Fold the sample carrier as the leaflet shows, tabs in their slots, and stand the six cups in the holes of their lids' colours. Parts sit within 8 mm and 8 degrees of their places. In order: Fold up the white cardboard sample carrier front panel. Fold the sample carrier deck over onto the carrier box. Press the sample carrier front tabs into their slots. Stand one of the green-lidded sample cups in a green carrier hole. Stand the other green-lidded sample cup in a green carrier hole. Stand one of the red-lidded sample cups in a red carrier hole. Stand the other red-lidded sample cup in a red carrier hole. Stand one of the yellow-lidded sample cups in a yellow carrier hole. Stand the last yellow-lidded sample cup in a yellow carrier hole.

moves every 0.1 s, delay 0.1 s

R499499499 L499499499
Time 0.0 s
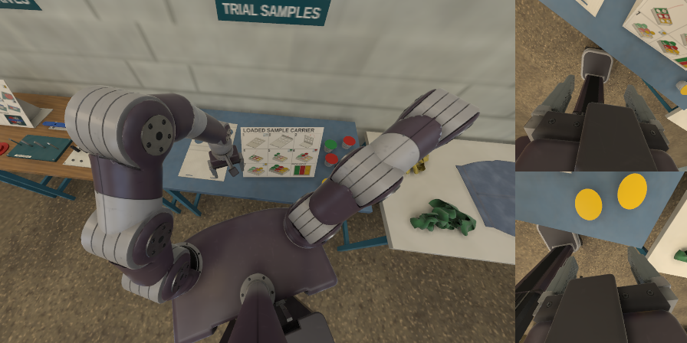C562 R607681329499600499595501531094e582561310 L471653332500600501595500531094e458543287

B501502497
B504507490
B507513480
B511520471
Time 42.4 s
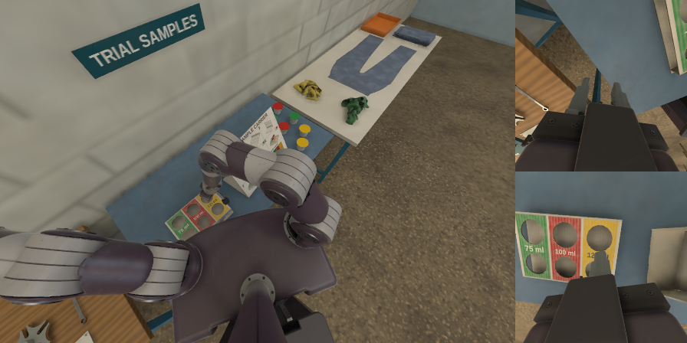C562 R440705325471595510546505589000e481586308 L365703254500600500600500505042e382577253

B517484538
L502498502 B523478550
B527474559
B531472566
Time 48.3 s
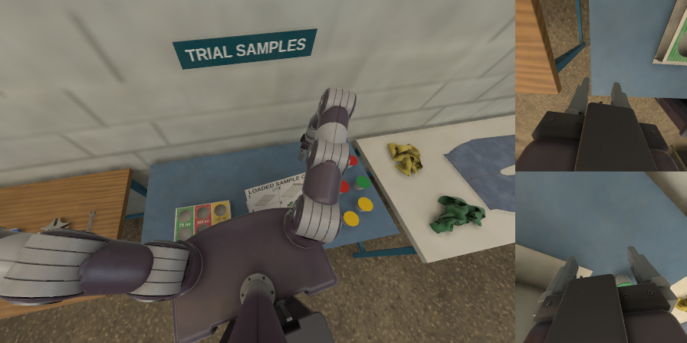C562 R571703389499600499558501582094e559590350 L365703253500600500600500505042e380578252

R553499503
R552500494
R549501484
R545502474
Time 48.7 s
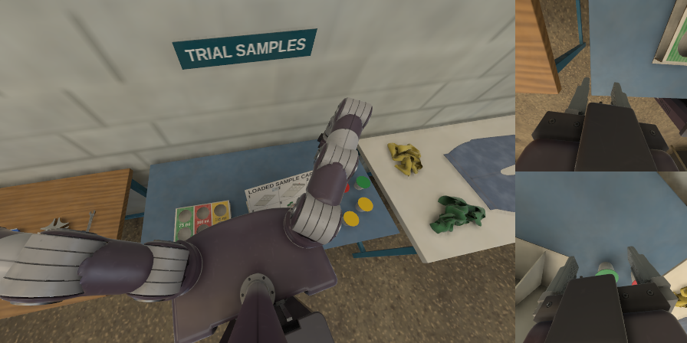C562 R593704387499600499558501582094e572594346 L365703253500600500600500505042e380578251

R539502467
R533502465
R526501469
R518500476500500499500
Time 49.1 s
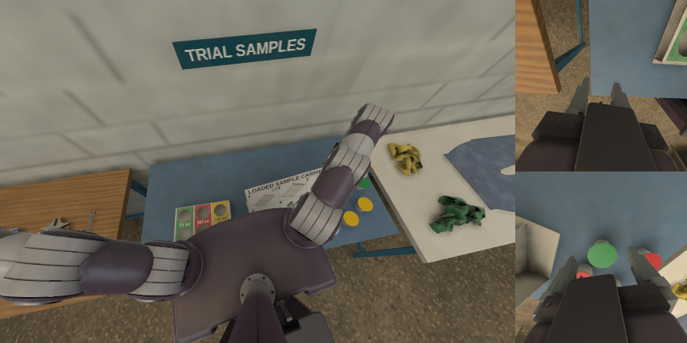C562 R606705374499600500558500582094e581593340 L365703254500600500600500505042e380578252

R509500487
hold
hold
R500499500
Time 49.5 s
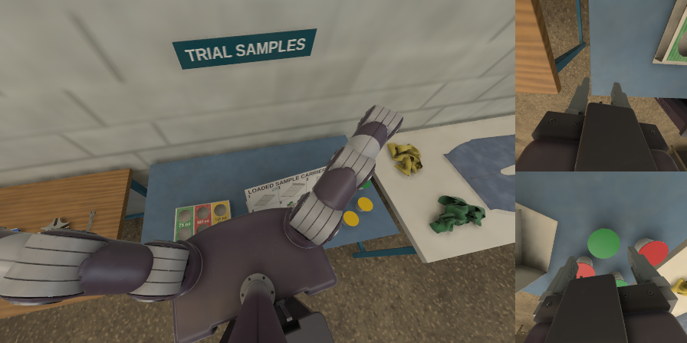C562 R610706370500600500558500582094e585592337 L365703254500600500600500505042e380578252

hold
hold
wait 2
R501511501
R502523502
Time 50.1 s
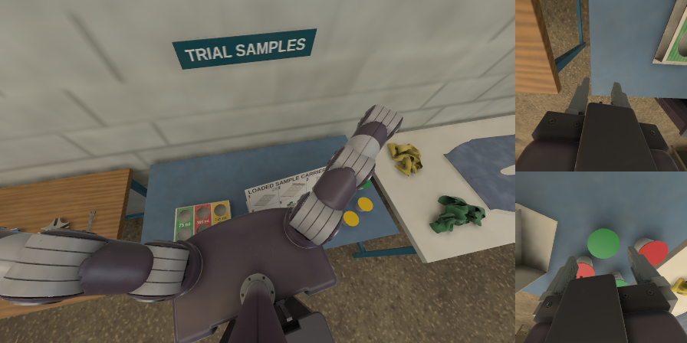C562 R610706370500600500558500582094e584592337 L365703254500600500600500505042e380578252

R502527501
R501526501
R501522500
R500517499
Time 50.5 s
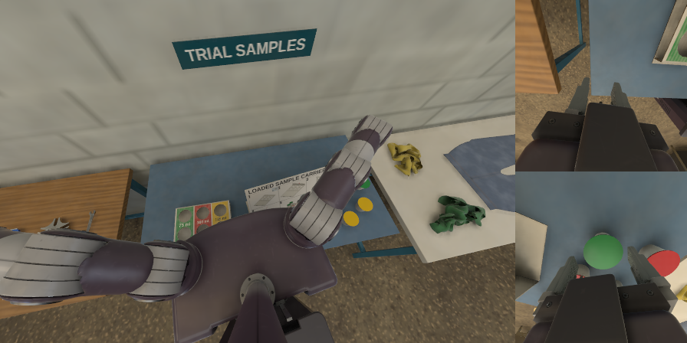C562 R611719371500600500558500582094e585605339 L365703254500600500600500505042e380578252

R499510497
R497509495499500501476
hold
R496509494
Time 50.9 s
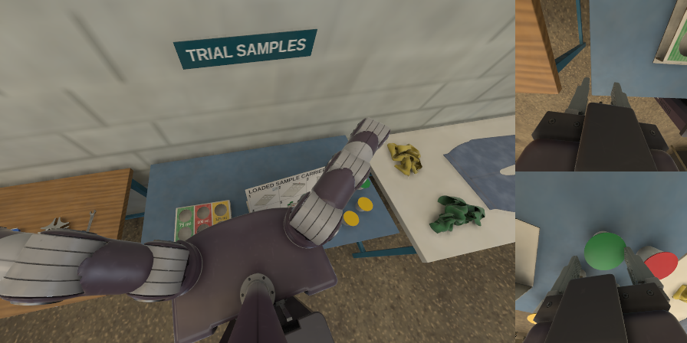C562 R612719373502600504558496582071e587605339 L365703254500600500600500505042e381578253

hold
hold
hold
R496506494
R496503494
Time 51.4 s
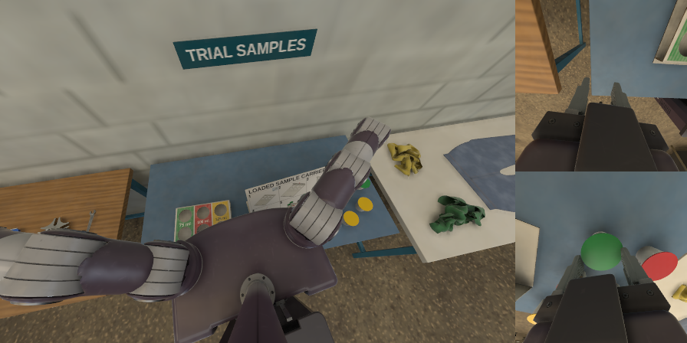C562 R612719373502600504558496582071e586605339 L365703254500600500600500505042e381578252

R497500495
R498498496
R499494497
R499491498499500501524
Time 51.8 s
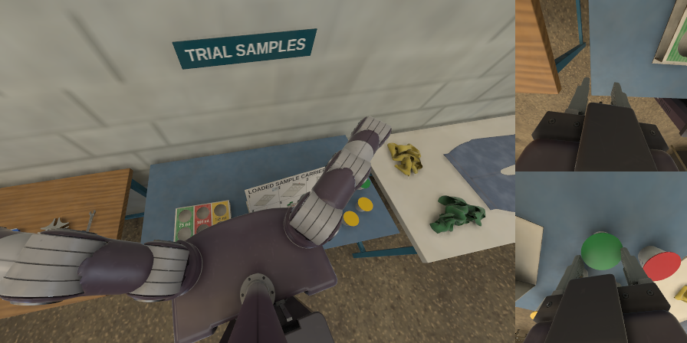C562 R610718371500600501558499582070e586603338 L365703254500600500600500505042e380578252

R500487499499500500500
R500486499
R499488499
R500490499
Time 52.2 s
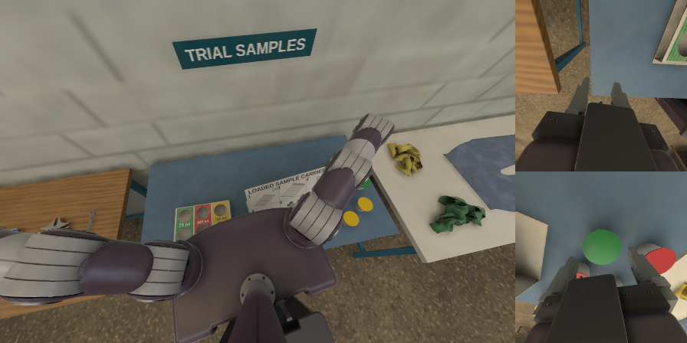C562 R611713371500600500558500582094e585599338 L365703254500600500600500505042e380578252

R500494499
hold
hold
R498510503
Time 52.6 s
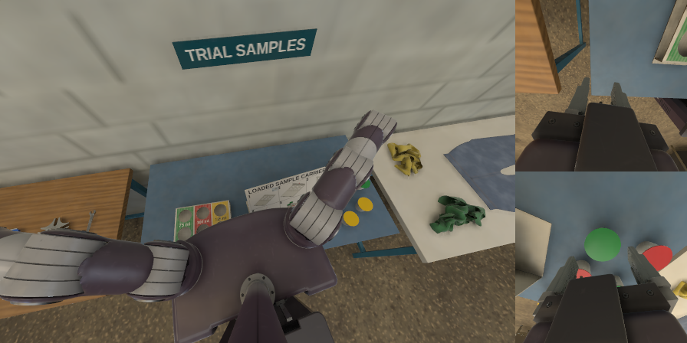C562 R610711371500600500558500582094e585598338 L365703254500600500600500505042e380578252

R496520507
R497523505
R499519501
R500513499
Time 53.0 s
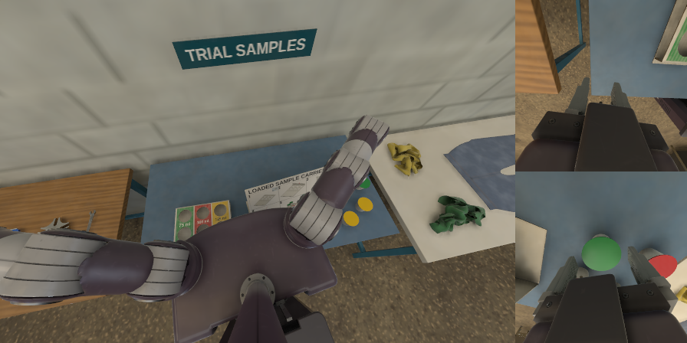C562 R609719373500600500558500582094e584607340 L365703254500600500600500505042e380578252

R500506499
R500501499
hold
hold
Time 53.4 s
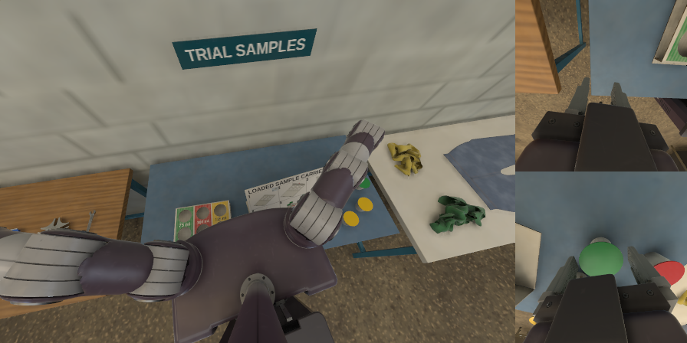C562 R609722373500600500558500582094e584609340 L365703254500600500600500505042e380578252

R500499499500500500476
hold
hold
hold
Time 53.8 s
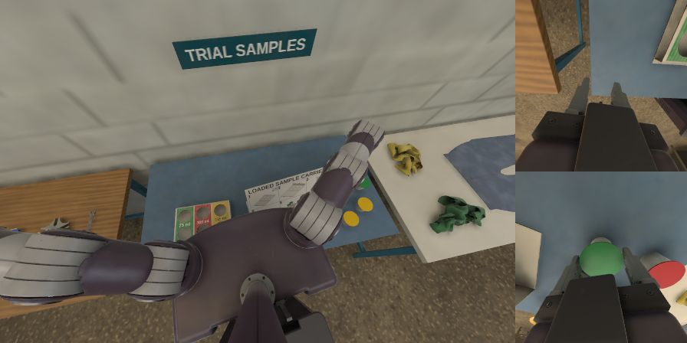C562 R609722373500600500558500582074e584609340 L365703254500600500600500505042e380578252

hold
R500500499500500500494
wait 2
R500487499
R500473500
R499461506
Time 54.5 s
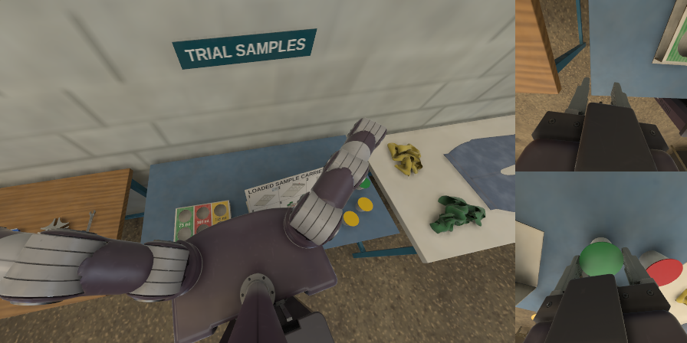C562 R609719373500600500558500582074e584607339 L365703254500600500600500505042e380578252

R497457514
R494466529
R489480543
R479492545
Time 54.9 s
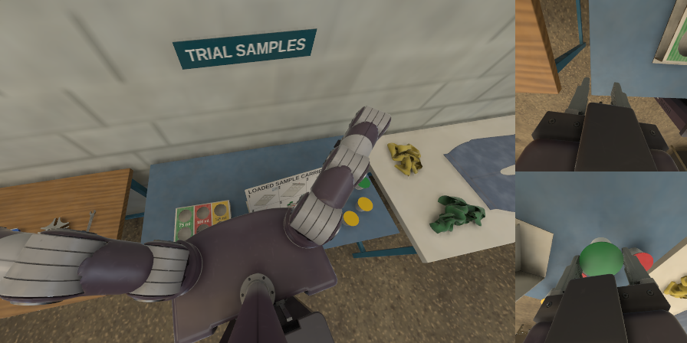C562 R607704382500600499558500582074e581596341 L365703254500600500600500505042e380578252

R469498539
R458499522
R450499504
R447498491
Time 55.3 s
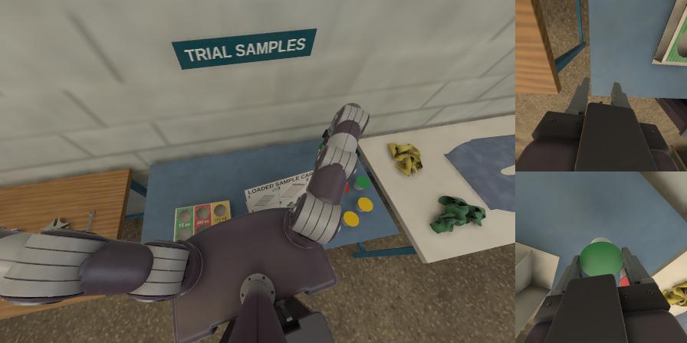C562 R589703395501600500558500582074e568598348 L365703253500600500600500505042e380578251

R447498485
R447498482500500501500
R447499482
R448499482
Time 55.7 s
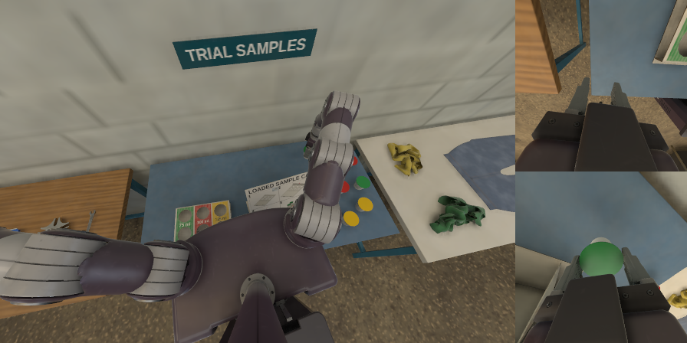C562 R569703389501600501558499582074e559590350 L365703254500600500600500505042e380578252

R449499482
R448499482
R447499481
R448499482
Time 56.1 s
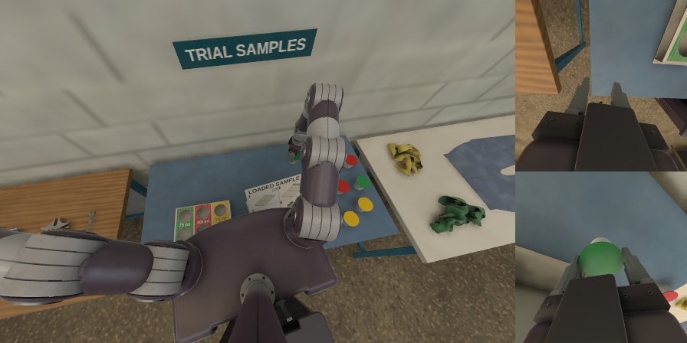C562 R544703381501600500558499582074e542583350 L365703253500600500600500505042e381578252

R449499482
R448500481
R448499482
R449499482
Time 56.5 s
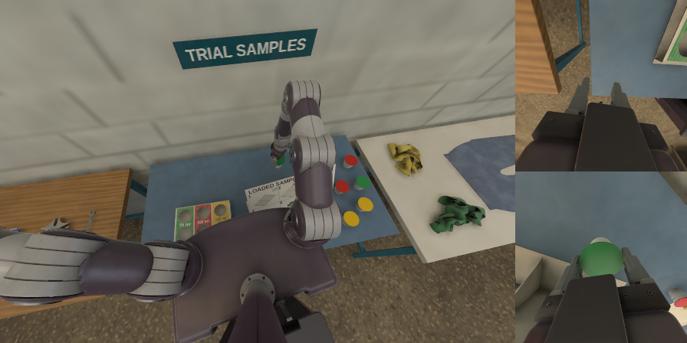C562 R521703373501600500558499582074e525580348 L365703253500600500600500505042e381578252

R449499482
R448500482
R448500482
R449499482500500502500
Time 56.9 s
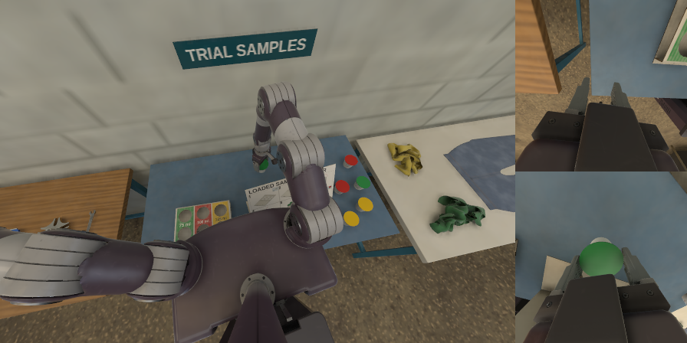C562 R499703366502600500558499582074e508580343 L365703253500600500600500505042e381578252

R449499482
R449499482
R449499482
R449499482
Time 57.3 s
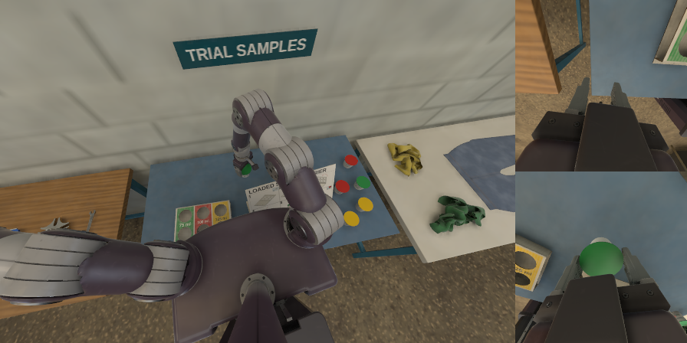C562 R479703359501600501558499581074e497581337 L365703254500600500600500505042e381578252

R449499482
R449499480
R450499478
R452499475
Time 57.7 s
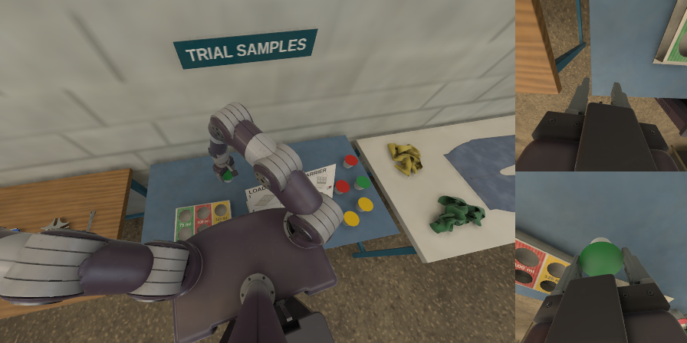C562 R457703351501600501558499581074e484584328 L365703254500600500600500505042e381578252

R454499472
R456499467
R459500463
R462499461
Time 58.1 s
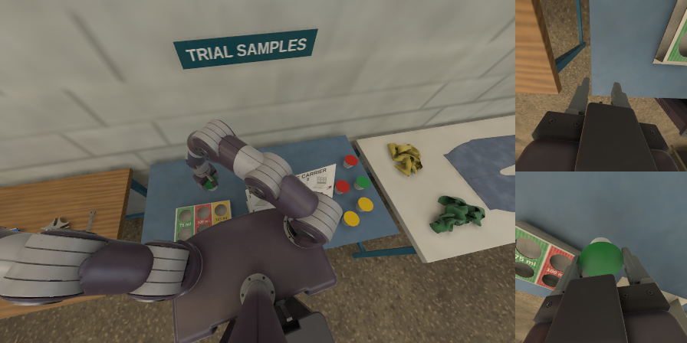C562 R438703338501600501558499581074e473588318 L365703254500600500600500505042e381578252

R465500459
R466500457499500501500
R466500457
R467499458
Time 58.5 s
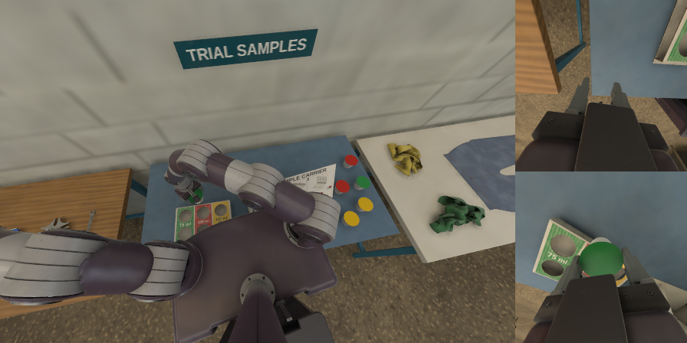C562 R422704320501600501558499581074e465592305 L365703254500600500600500505042e381578252

R470499461
R475499467
R483500476
R491500487
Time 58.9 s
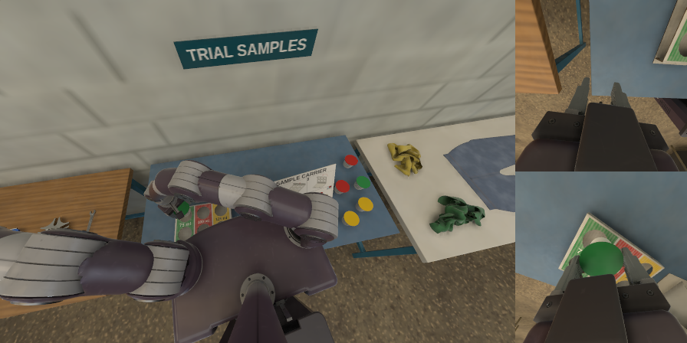C562 R410704305501600501558499581074e460598295 L366703254500600500600500505042e382578252

hold
hold
R502498500
R502500500
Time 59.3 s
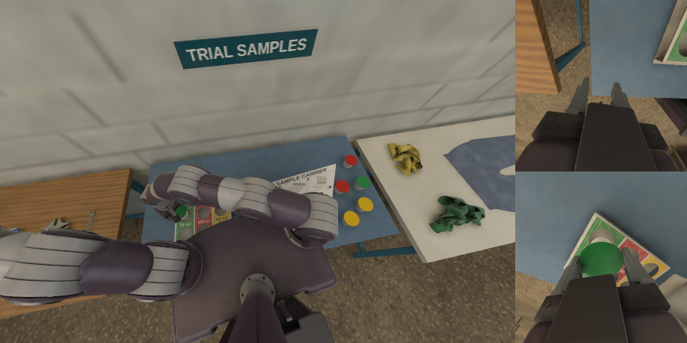C562 R408704303500600500558500581074e460600292 L366703254500600500600500505042e382578252

R502509500
R502518500
R502520500
R501519500
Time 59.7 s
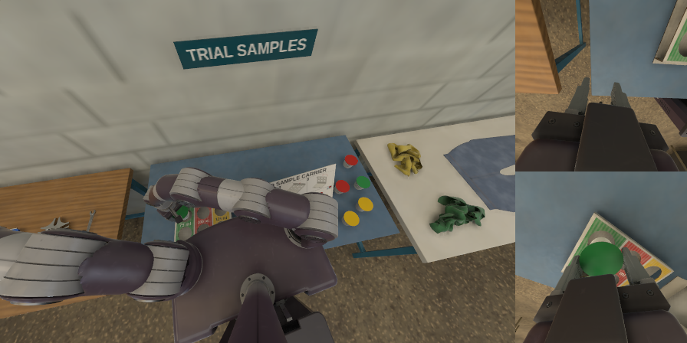C562 R409711303501600500558499581074e459606293 L365703254500600500600500505042e382578252

R501519500
R502519499
R502516499
R502513499
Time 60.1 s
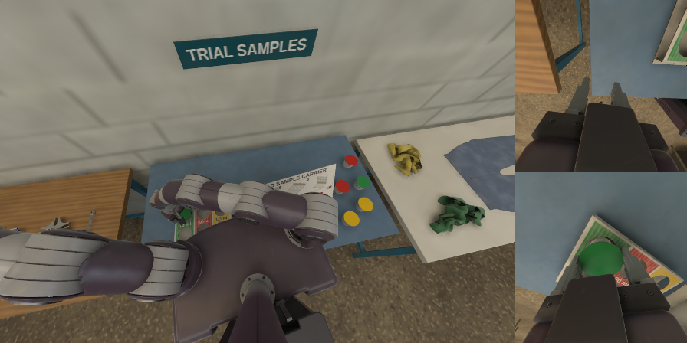C562 R409719303500600500558500581074e459614293 L366703254500600500600500505042e382578252

hold
R501501500500500501511
hold
hold
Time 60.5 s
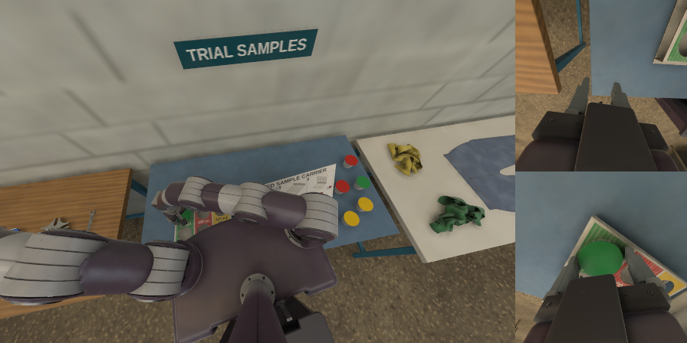C562 R409721303500600500558500581085e459616293 L365703254500600500600500505042e382578252

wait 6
R502499500
hold
hold
hold
R502482500
R505466502
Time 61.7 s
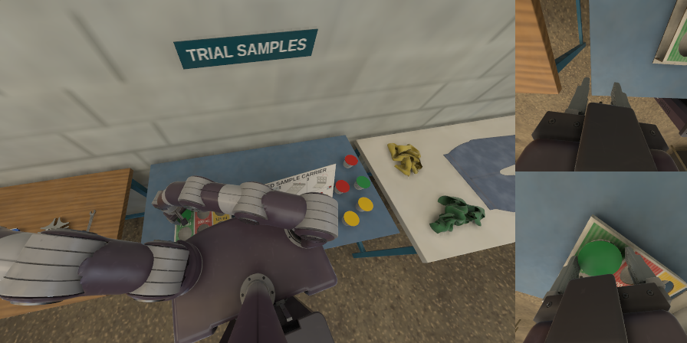C562 R409718303500600500558500581085e459613293 L366703254500600500600500505042e382578252

R515464513
R527472524500500499509
R535483533
R540493537
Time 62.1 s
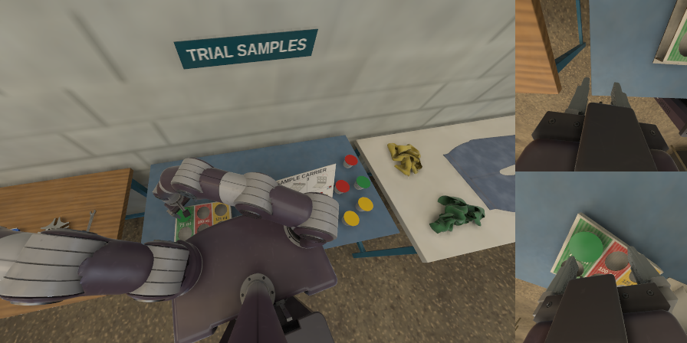C562 R418707313499600500558500582094e463596300 L366703254500600500600500505042e382578253

R542498538
R541498538
R541498538
R542498538
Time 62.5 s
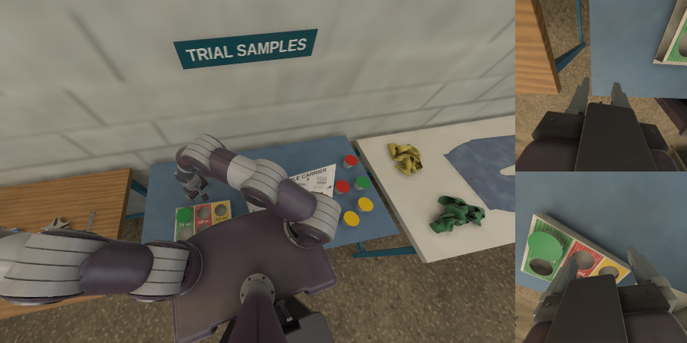C562 R435706330499600500558501582094e470590312 L365703254500600500600500505042e381578252

R542498538
R544498537
R546498534
R547499531
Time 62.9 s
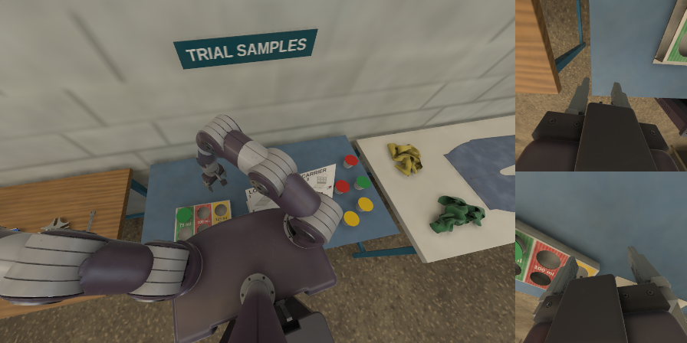C562 R451706344499600499558501582094e477588321 L365703254500600500600500505042e381578252

R548499528
R551499525
R553499522
R554499519501500499500
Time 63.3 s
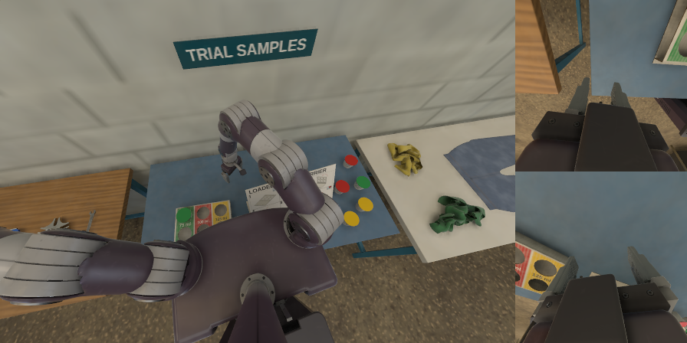C562 R474706357499600500558501582094e492585334 L365703254500600500600500505042e381578252

R555499518
R555499517
R554500516
R554499517
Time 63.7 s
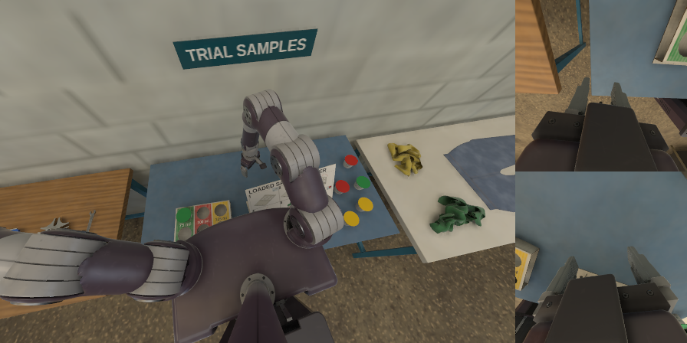C562 R496706365499600500558500582094e507583342 L365703254500600500600500505042e381578252

R555499517
R555499516
R555500516
R555500516
